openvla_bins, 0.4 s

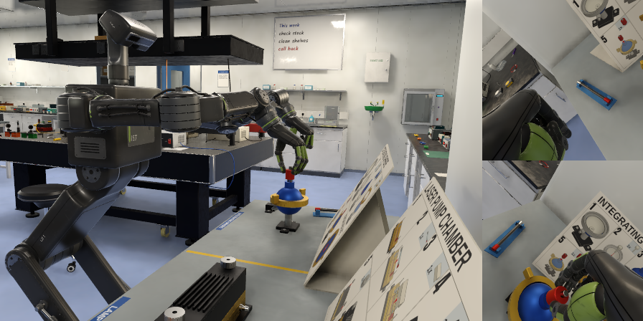R 143 26 1126, -2 99 16, 98 5 -19, 19, tips 16 31 124, 22 65 125, 4 65 125, -13 59 122, -28 61 109. L 214 -24 1378, -4 99 16, -89 -10 44, 0, tips 21 -44 80, 17 -48 125, 6 -44 75, -10 -40 67, -22 -39 60. Base. Camera 379, 2 -99 -16

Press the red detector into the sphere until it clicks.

128 131 128 128 128 128 11 128 131 127 128 127 128 128 128 128 128 128 128 128 128 128 128 128 128 128 128 128 0 128 128 128 128 128 128 128 128 128 128 128 128 128 128 128 128 128 128
